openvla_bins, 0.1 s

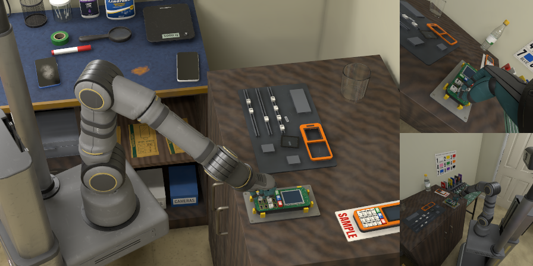R 148 155 1632, -1 58 82, 99 -10 8, 0, tips 14 30 105, 13 49 106, 6 37 57. Base. Camera 1305, -1 -71 -70

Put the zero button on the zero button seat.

128 129 129 128 128 128 2 128 128 128 128 128 128 128 128 128 128 128 128
